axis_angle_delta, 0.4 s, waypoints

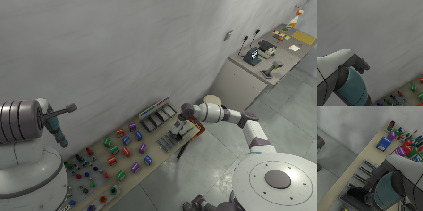R 570 -186 55, 1 -10 -99, -7 99 -10, 2, tips 22 46 153, 34 68 155, 9 69 154. L 681 423 686, 0 0 -100, -100 0 0, 119, tips 21 14 152, 30 -130 154, 6 -130 154. Base. Camera 280 344 1197, 41 -42 -81, -63 -77 8

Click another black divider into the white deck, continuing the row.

right position: 0.7 -0.3 4.1; gripper: 0.0; thumb: 0.3 2.4 -0.9; index: -0.3 -1.2 -0.5; middle: -0.1 -1.2 -0.6
left position: 0.0 0.0 0.0
base: 0.0 0.0 0.0
